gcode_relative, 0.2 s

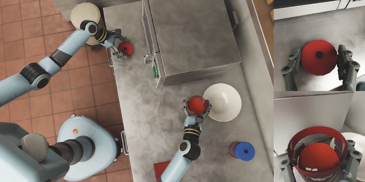R 618 -430 1040, 90 31 -30, 34 -94 6, 76. L 671 0 919, 24 -67 -70, -90 -42 9, 79. Camera 361 -303 1994, 14 12 -98, 56 -83 -2

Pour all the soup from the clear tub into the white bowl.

T1 G91 G1 X23.1 Y-47.8 Z1.9 A-5.8 B0.7 C-2.6 S50.9
T2 G91 G1 X-0.6 Y-0.2 Z-0.3 A0.0 B0.0 C0.0 S103.8
